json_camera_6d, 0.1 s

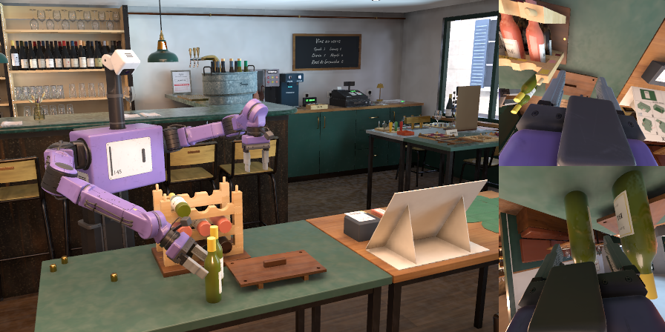R -130 304 1382, 79 61 2, 14 -22 96, 80. L 26 5 1715, 2 98 22, 93 -10 35, 61. Base. Camera 1507, -2 -98 -22
{"right": {"position": [-0.130, 0.304, 1.382], "rotation": [-0.597, 0.758, 0.263, 0.144, -0.222, 0.964], "gripper": 0.080}, "left": {"position": [0.026, 0.005, 1.715], "rotation": [-0.363, -0.198, 0.911, 0.932, -0.101, 0.349], "gripper": 0.061}, "base": [0.000, 0.000, 0.000]}

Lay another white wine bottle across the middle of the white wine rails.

{"right": {"position": [-0.106, 0.328, 1.384], "rotation": [-0.594, 0.760, 0.263, 0.147, -0.219, 0.965], "gripper": 0.080}, "left": {"position": [0.026, 0.005, 1.715], "rotation": [-0.363, -0.198, 0.911, 0.932, -0.100, 0.349], "gripper": 0.061}, "base": [0.000, 0.000, 0.000]}
